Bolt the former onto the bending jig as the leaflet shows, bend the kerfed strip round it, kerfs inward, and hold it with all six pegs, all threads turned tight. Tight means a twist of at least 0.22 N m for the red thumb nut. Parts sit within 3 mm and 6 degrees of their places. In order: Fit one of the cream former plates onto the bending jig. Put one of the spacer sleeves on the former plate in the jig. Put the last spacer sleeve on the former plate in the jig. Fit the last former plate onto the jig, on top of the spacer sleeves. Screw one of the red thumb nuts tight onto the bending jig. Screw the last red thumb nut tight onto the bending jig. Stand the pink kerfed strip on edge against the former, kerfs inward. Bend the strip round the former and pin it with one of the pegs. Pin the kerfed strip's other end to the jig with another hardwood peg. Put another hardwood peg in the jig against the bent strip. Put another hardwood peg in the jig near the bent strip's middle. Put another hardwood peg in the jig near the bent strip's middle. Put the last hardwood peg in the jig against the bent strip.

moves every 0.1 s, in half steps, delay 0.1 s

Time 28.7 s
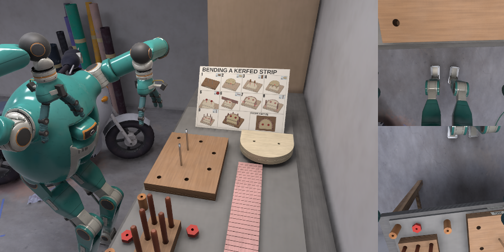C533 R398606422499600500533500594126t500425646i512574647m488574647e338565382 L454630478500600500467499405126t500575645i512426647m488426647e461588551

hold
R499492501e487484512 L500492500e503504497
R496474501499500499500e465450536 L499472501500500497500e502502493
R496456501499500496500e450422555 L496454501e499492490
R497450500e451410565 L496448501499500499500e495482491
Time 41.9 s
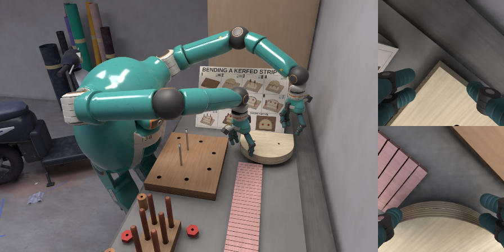C533 R543671470511599506448501586082t500450645i512549647m488549647e480592420 L599664488505600502536500407054t500536645i512465647m488465647e548580538

L500532500
L500516500
hold
L500500500
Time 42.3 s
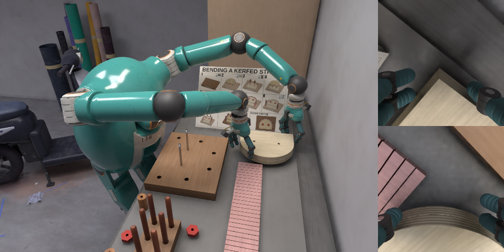C533 R543673470511599506448501586082t500450645i512549647m488549647e481593420 L599671488505600502537500407054t500536645i512465647m488465647e549584537

hold
hold
R504500504500502500500 L496500498499498499500
R507500510500506500500 L492502497
R508500509 L492502497
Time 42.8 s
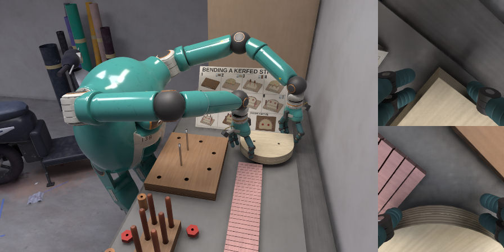C533 R543673470511599506449501586082t500450645i512549647m488549647e481593420 L599671487505600501537499407054t500536645i512465647m488465647e549583537

R508500503 L490502495
R510502505 L490500495
R513500505 L487500495
R517498506t500501500m500499500 L483502494
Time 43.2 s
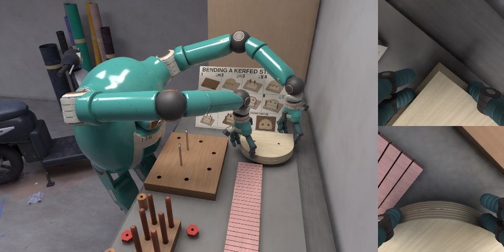C533 R545673471510599505451501587083t500449645i512549647m488550647e482594423 L597672487506600502538499407056t500538646i512465647m488464647e549582537

R518498508 L482502492
R515498508m500495500 L482502492t500496500i500502500m500503500
Rt500502501m500497501 Lt500490499i500505499m500508499
Rt500505501i500497500m500495501 Lt500484498i500509499m500512499
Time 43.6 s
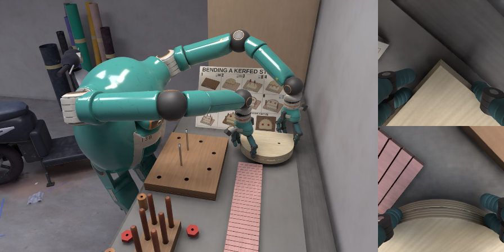C533 R546673471510599505451500587085t500450645i512549647m488554646e482595425 L597672487507600502539499408061t500541646i512466647m488461647e548582538

Rt500508500i500495500m500492501 Lt500479496i500511498m500516498
R511496506t500510500i500493500m500489501 L483500491t500482497i500507499m500515498
R511484506m500489501 L483488491t500485497i500502499m500514498
R513468505t500506500i500498500m500489501 L483472491t500489498i500498500m500512498
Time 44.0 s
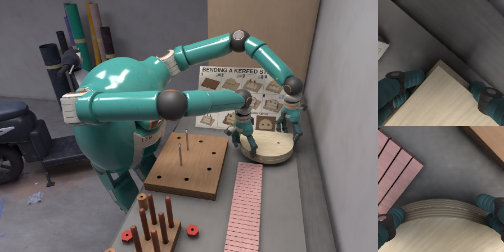C533 R546673471509599505451501587080t500453646i512544647m488557646e482595425 L597671487507600502539499408054t500538646i512475645m488460647e548582538

R511448503502498496500t500504500i500501500m500490501 L482454490498502504500t500491499i500496501m500511499
R507436499502494496500t500502500i500502500m500491501 L475444491498498504500t500493499i500496501m500510499
R502426487503486497500t500501500i500503500m500492501 L465432492498490504500i500496501m500510499
R495420477503478497500t500499500i500504500 L455426493500484503500t500493499
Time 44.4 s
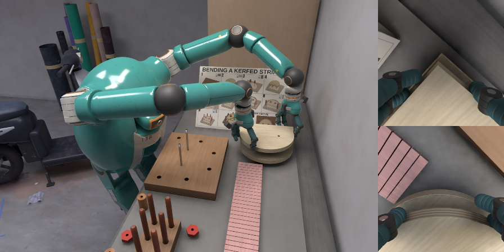C533 R545663470509599505448501586080t500454646i512544647m488558646e481590424 L595661487507600502541499409057t500539646i512471646m488459647e547577540

R491420470502474496500m500493501 L446426493500478503500i500499500
R490424469503472497500t500499500 L441428493498476504500t500491499i500501500m500511499e482466533
R487432469503470497500t500501500m500492501 L438436493498474504500e484472532
R484440468503468497500t500503500i500498500m500491501 L434444491497474503500m500512499
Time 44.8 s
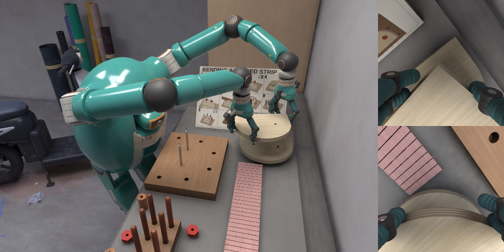C533 R541648462508599507433500575082t500453646i512547647m488558646e476582415 L587646488506600503558499418057t500539646i512470646m488459647e543569546

R480450464503470497500t500504500i500497500m500489501 L428454482497476503500
R474464464503470497500t500505500 L423466479498474504500m500511499
R470476462503470497500i500498500 L419476475499474501500
R468484464503468500500t500504500 L416484472499474501500
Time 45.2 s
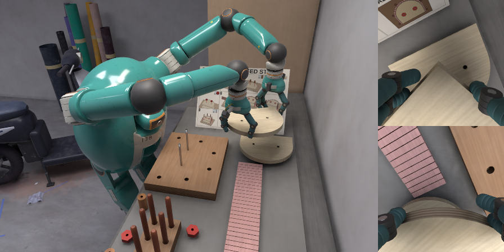C533 R535639452507599509419500559080t500454646i512545647m488558646e470578405 L573638487505600504574499433057t500539646i512471646m488459647e540563551

R467490462503468500500t500503500m500490501 L412490471497474503500
R466494464503468497500i500501500 L413494469497474503500t500492499e494490497
R468496467503468497500t500502500m500491501 L415494468497474503500
R471498469503468500500t500501500i500502500 L417496468496474501500i500499500m500510499
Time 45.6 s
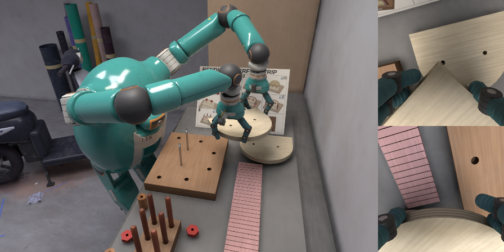C533 R527638441504599510408500540080t500453646i512544647m488557646e462578394 L556637483504600506586500450057t500539646i512471646m488459647e538559551

R474496472503468500500m500492501 L419496467496474501500
R477496475503468500500t500501500 L420494468496472501500
R478496477504468499500 L423494468496472501500
R478496480504468499500t500502500e479502481 L425494467496474501500
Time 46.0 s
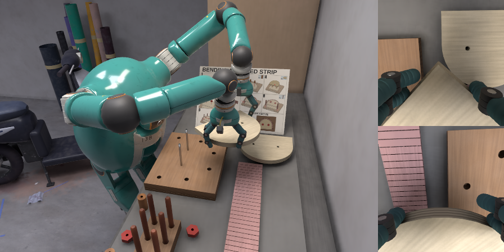C533 R521638432501599511402499520082t500453646i512546647m488557646e456579387 L540637479502600506595499470057t500539646i512470646m488459647e535555548

R479498481503468500500t500503500e481500485 L425496464496474501500e494490467
R478498482503468500500m500491501 L426494463497474500500e494490464
R479498484503468500500i500499500 L426494463496472501500t500491499i500501500m500511499e486482459
R479496484503466500500 L426494460494472500500
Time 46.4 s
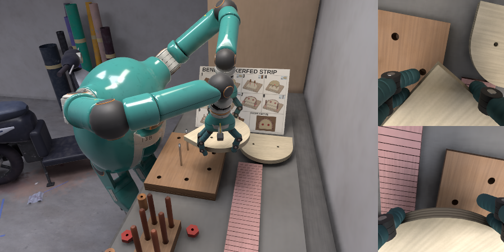C533 R516638424498599512400498499081t500453646i512546647m488557646e451580382 L525637475501600507600500490057t500539646i512470646m488459647e534552541

R479496487503466500500t500504500 L429494460494474500500
R479500490503468500500 L432496460496474501500
R480498494503472500500 L440494460496476501500
R483498497503474500500 L450494462496480498500
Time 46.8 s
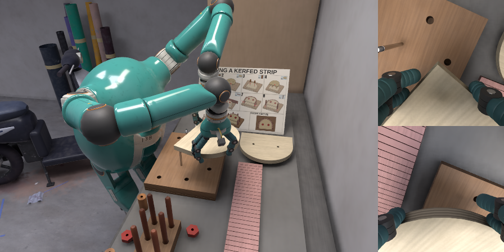C533 R512637418496599511403498478081t500453646i512545647m488557647e446581379 L509637469499600507599500511057t500538646i512471646m488458647e529548532

R484498501503478500500 L461494468496484498500
R489500505501484501500 L473494471494488500500
R493500510t500502500m500492500 L486494477e499502490
Lt500493499i500499500m500511499
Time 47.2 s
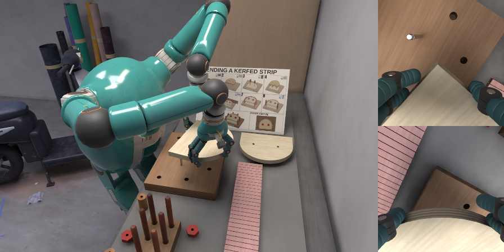C533 R509637415494599510405498468081t500453646i512545647m488557647e444582377 L501637466499600507598499522057t500538646i512471646m488458647e525545525

R497498517504494502500i500501500
hold
R497498517t500502500m500493501
Ri500501500m500494501 B499500501
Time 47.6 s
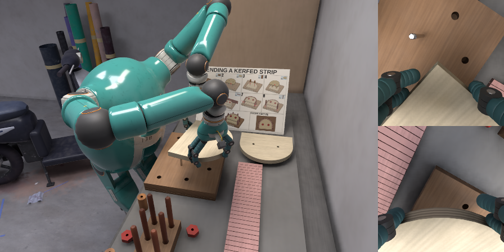C533 R509637415494599511406498467081t500452646i512546647m488556646e444582377 L501637466499600506598500522057t500538646i512470646m488458647e525545525

Rt500501500 Lt500492499i500501500 B491498507
Rt500502500 Lm500512499 B477494519
Rm500493501 B462490531
Rt500503500 B452488539
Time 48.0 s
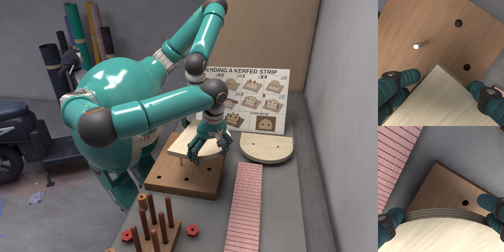C533 R508638420493599511407497463082t500452645i512546647m488556646e443582379 L498638470498600507597500526057t500538646i512471646m488458647e521546529

Ri500499500m500492500 B449487541
Rt500504500 B453488538
B463491531
Rm500492501 B478495519
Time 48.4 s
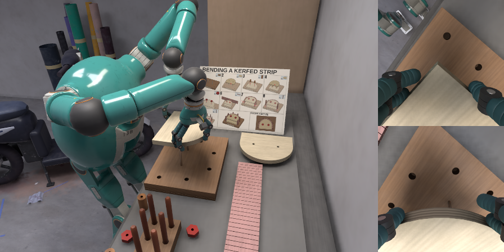C533 R494637438492599510412498453081t500452645i512546647m488556646e437582389 L478637487498600506593500537057t500538646i512471646m488458647e496545548

Rt500502500m500493501 Lt500493499i500499500m500511499
Ri500501500
hold
hold
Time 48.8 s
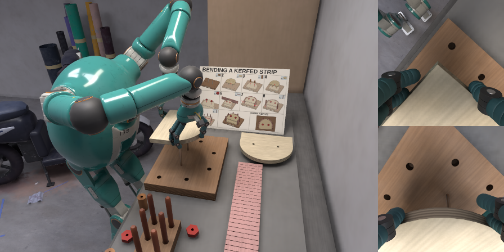C533 R493638441492599510413498451081t500452645i512546647m488557646e435582392 L476637489498600506592500539057t500538646i512470646m488458647e489545552

hold
Lt500492499i500501500
Lm500512499
hold
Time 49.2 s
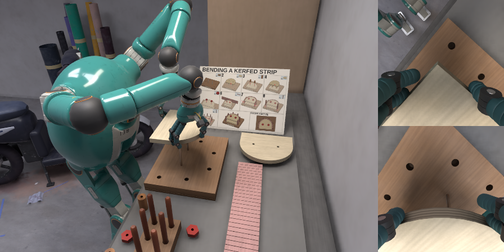C533 R493637441492599510413498451082t500452645i512546647m488556646e435582392 L476637489498600506592500539057t500538646i512470646m488458647e489545552

hold
hold
R497508517 L506502486497500500500
R501520516504494502500 L508512485497498500500
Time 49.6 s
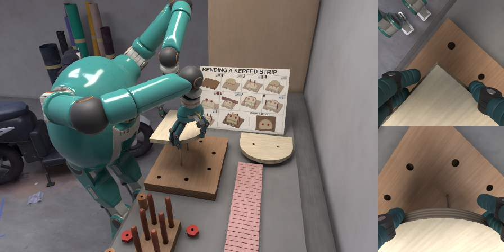C533 R493637441492599510413498451082t500452645i512546647m488556646e435582392 L476637489498600506592500539057t500538646i512471646m488458647e489545552

R502528517506492503500 L509518486499498499500
R502528517506492503500 L509518486499498499500
R501524516 L508516485497498500500t500493499i500499500m500511499
R498518516504494502500 L508510485497498500500
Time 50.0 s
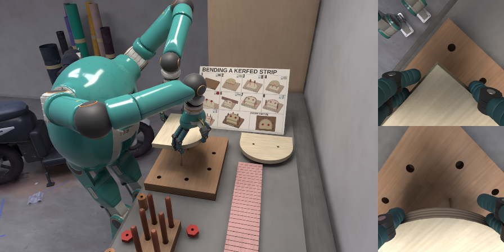C533 R494643441491599511414498449082t500452645i512546647m488556646e437585392 L476642489497600508591500541057t500538646i512471646m488458647e490547549

R497510517
L506498486
hold
Lt500492499i500501500
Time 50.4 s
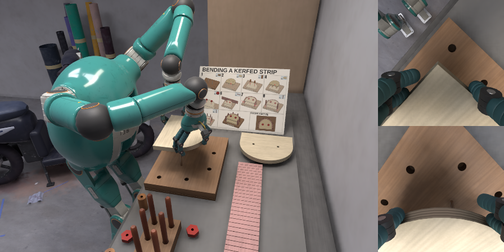C533 R495645441491599512414498448082t500452645i512546647m488556646e437587392 L477644489496600509591500542057t500538646i512470646m488458647e491548548

Lm500512499
R494504514 L506498486496502498500
R494508514 L508502485
R492510515 L506504486
R492508515503496500500 L506506486
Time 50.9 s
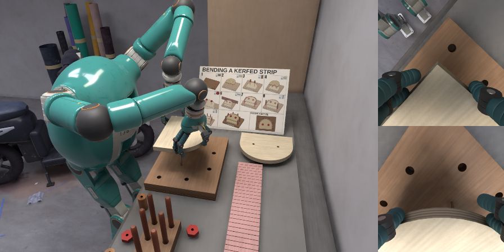C533 R495646441491599512414498449082t500452645i512546647m488556646e437588392 L477645489496600509591500541057t500538646i512471646m488458647e491548548

R494508517 L506506486
R495510515 L506506486
hold
hold
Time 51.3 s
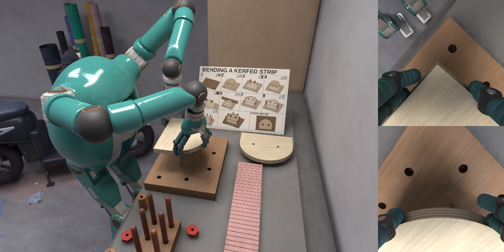C533 R495649441491599512414499449082t500452645i512546647m488556646e437589392 L477647489496600509591500541057t500538646i512471646m488458647e492549547

Lt500493499i500499500m500511499
R492500515
hold
R495502515 L506496486
R494510517 L506506486
R494520517 L506518486t500492499
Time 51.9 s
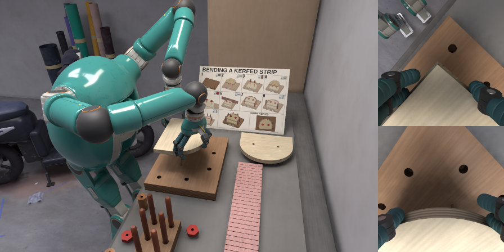C533 R495649441491599512414499449082t500452645i512546647m488556646e437589392 L477647489496600509591500541057t500538646i512470646m488458647e492549547

R492532515 L506528486i500501500
R492542515 L506536486
R494548517 L506542486
R494552517 L506548486
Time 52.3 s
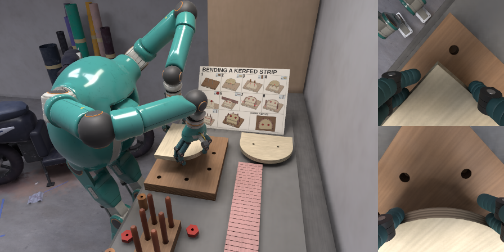C533 R495657441491599512414499449082t500452645i512546647m488556646e437592391 L477655489496600509591500541057t500538646i512471646m488458647e493552544

R492552515 L505548485
R492550515 L505544485
R494542517 L506538486
R494534517 L506530486
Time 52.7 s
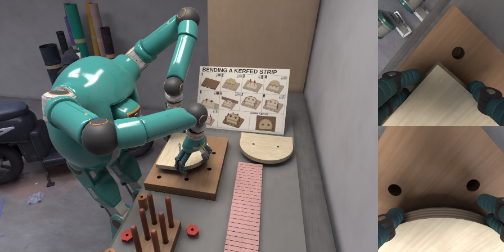C533 R494668441491599512414499449082t500452645i512546647m488556646e438598391 L477666489496600509591500541057t500538646i512471646m488458647e496557538

R494526517 L506522486
R492518515 L508514485
R492508515
Lt500493499i500499500
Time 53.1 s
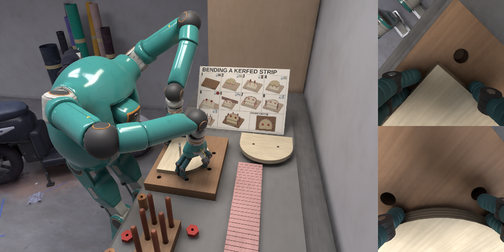C533 R495672441491599512414499449082t500452645i512546647m488556646e439601391 L477671489496600509591500541057t500538646i512471646m488458647e497560535

hold
hold
R497504508t500502500 L502496493496502498500t500497500m500505500
R501502499501496501500t500499500i500503500m500495500 L499498501494504497500t500499500i500501500m500500501
R503502492499496499500t500495500i500506500m500497500 L497500508494504497500t500502500i500499500m500498500e493484507
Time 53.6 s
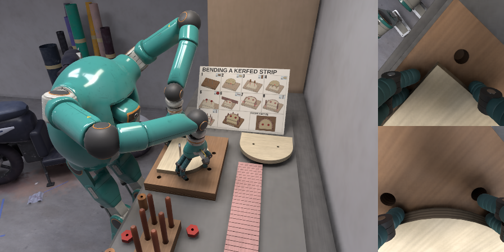C533 R495672441490599512414498448082t500452645i512546647m488555646e439601391 L476671489497600507591500540057t500539646i512470646m488458647e497560535

R506498486t500494500i500507500 L495498515496504498500t500502500i500498500
R508484482499498499500i500507500 L494486517m500498500
R506472480i500508500e494478497 L495472513i500492501m500500499
R505460487i500502500 L495462510m500503500
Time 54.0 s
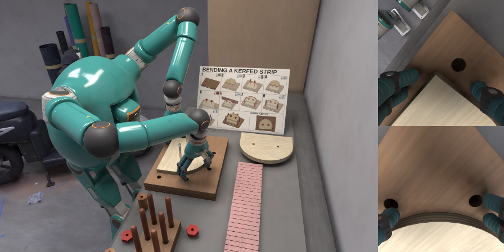C533 R496670438491599511415498447089t500446645i512552647m488553646e439600391 L475669493498600505592500538061t500540646i512469646m488456647e496557537

R503458492 L497462508i500494500m500505499
R501472499 L498474504m500504500
L500492500499500501500
Li500499500
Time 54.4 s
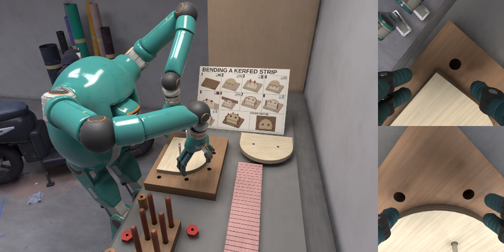C533 R496663437491599511415498447090t500446645i512554647m488553646e438596391 L475662494498600505592500538062t500540646i512462646m488461647e494553543

hold
R497500497499500499500t500505500i500496500m500495500 L501498504
R481500488t500513500i500488500m500487500 L505490517
R460500478497500497500i500488500m500487500 L512478536
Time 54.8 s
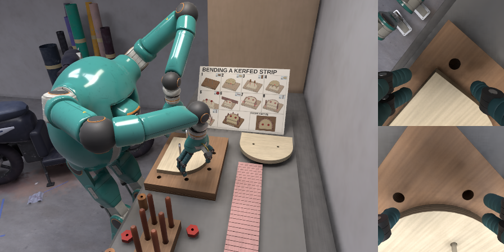C533 R496663437492599511415499447085t500449645i512551647m488550646e438596391 L475662494497600504592501538062t500540646i512461647m488461647e494553544

R440498466494502497500i500488500m500488500 L517466556499502499500e502490584
R423498457494502497500t500503500i500488500m500488500 L521458568e507504612
R412498451494500497500t500503500i500490500m500495500 L526454577499500499500e506522635
R407500448493500498500t500508500i500495500m500495500 L529452583e495528643
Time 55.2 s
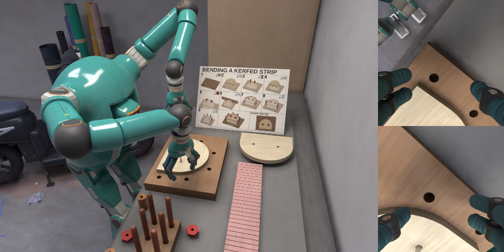C533 R482663428495600507415499447059t500459645i512536647m488535646e426593382 L479654507498600503593501538062t500540646i512461647m488461647e495552561

R408498447493500498500t500505500i500497500m500497500 L527450584499500499500e481536640
R408498447494500497500t500505500i500498500 L527448584e467538633
R415500451494502497500t500501500m500499500 L529450586e460548626
R428498458494502497500t500506499i500495499m500496499 L529450583500500500500e454554612
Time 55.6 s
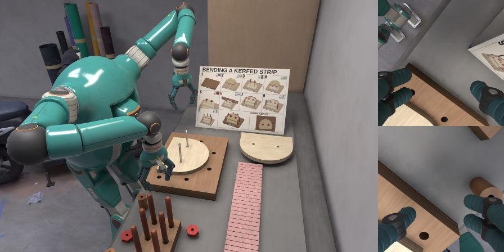C533 R462663416498600502415499448049t500465645i512532647m488532646e404590374 L486643526499600501593500538062t500540646i512461647m488461647e491560593

R446498469496500498500t500502500i500498500m500499500 L526454577499500499500
R460500478t500505499i500496499m500496499 L522460567
R478502488499500501500t500500501i500502500m500501500 L518470549
R496500496 L513478531
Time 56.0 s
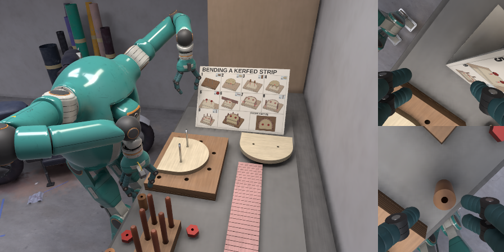C533 R451662409499600500415499448042t500469645i512528646m488529646e388587372 L491634542500600499593500538062t500540646i512461647m488461647e480572615

Rm500502501 L507488516
Rt500499500 L503496506
hold
hold
R500514500
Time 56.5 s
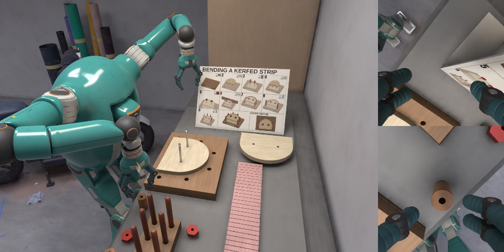C533 R451662409499600499415499448046t500468646i512531646m488531647e388587372 L492631545500600500593500538062t500540646i512461647m488461647e477575618

R501530499
R501540499
R500542497
R500536500
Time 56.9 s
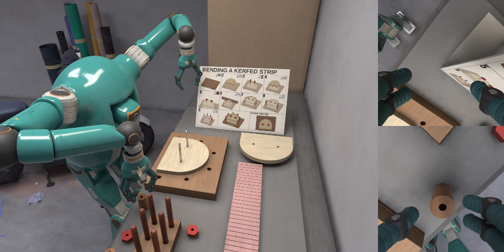C533 R451668409499600499415499448046t500468646i512531646m488531647e389589372 L492631545500600500593500538062t500540646i512461647m488461647e477574618

R500526500
R500514500
hold
hold
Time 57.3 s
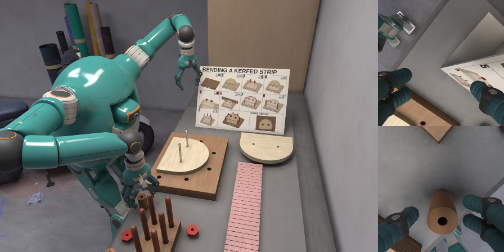C533 R451674409499600500415499448046t500468646i512531646m488531647e390592371 L492631545500600500593500538062t500540646i512461647m488461647e477574618

Rt500505500i500496500m500496500
Rt500512500i500489500m500488500
Rt500513500i500489500m500488500
Rt500511500i500489500m500488500
Rt500504499i500498500m500497499
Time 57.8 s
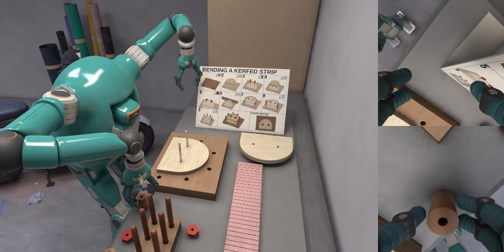C533 R451674409499600500415499448028t500477646i512523646m488522647e390592371 L492631545500600500593500538062t500540646i512461647m488461647e477574618

Rt500510496i500493498m500493497
Rt500517492i500488496m500488495
Rt500518492i500487495m500486495
Rt500518492i500485495m500485495
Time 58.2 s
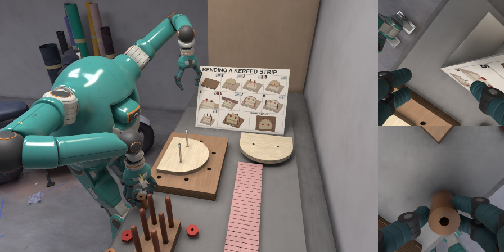C533 R451674409499600499415499448021t500482645i512520646m488519646e390592371 L492631545500600500593500538062t500540646i512461647m488461647e477574618

Rt500519492i500484494m500484494
hold
hold
R500480500
R500456500
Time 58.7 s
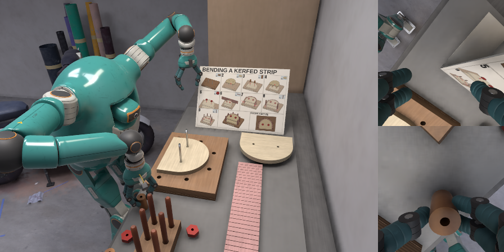C533 R451673409499600500415499448020t500482645i512519646m488519646e390592371 L492631545500600500593500538062t500540646i512461647m488461647e477574618

R500432500
R499416501
R501400501
R504394504e493464510
